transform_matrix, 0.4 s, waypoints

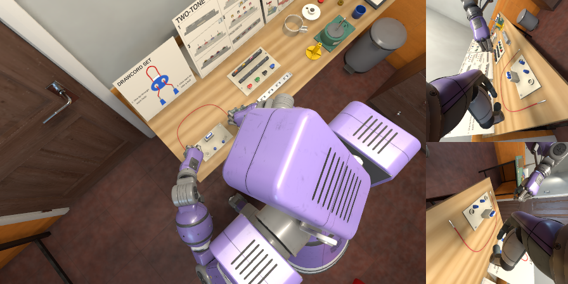R 392 -127 123, 68 -11 -72, 6 99 -9, 6, tips 18 32 106, 18 62 107, 6 43 74, -10 40 66. L 389 128 120, 52 5 -85, -24 96 -10, 6, tips 18 -32 106, 18 -62 108, 6 -44 74, -10 -40 66. Base. Camera 229 145 1038, 14 -13 -98, -68 -73 0
right matrix: -0.729 0.062 0.681 0.392 -0.014 0.994 -0.106 -0.127 -0.684 -0.087 -0.724 0.123; gripper: 0.006; thumb: 0.018 0.032 0.106; index: 0.018 0.062 0.107; middle: 0.006 0.043 0.074; ring: -0.010 0.040 0.066
left matrix: -0.817 -0.245 0.523 0.389 -0.259 0.965 0.046 0.128 -0.515 -0.098 -0.851 0.120; gripper: 0.006; thumb: 0.018 -0.032 0.106; index: 0.018 -0.062 0.108; middle: 0.006 -0.044 0.074; ring: -0.010 -0.040 0.066
base: 0.000 0.000 0.000

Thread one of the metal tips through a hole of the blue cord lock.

right matrix: -0.954 0.111 0.280 0.362 0.104 0.994 -0.039 -0.123 -0.282 -0.008 -0.959 0.033; thumb: 0.017 0.032 0.106; ring: -0.010 0.041 0.066
left matrix: -0.960 -0.025 0.280 0.378 -0.041 0.998 -0.053 0.122 -0.278 -0.063 -0.959 0.032; middle: 0.006 -0.044 0.075
